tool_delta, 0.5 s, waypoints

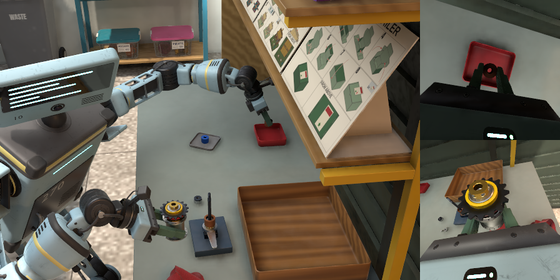R -92 835 939, 83 50 24, 27 1 -96, 44. L 212 982 1708, 44 90 5, 13 0 -99, 28. Base. Camera 1062, -1 53 85, 100 1 0

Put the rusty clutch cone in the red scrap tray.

R501500498500500500492 L484501532500500500492
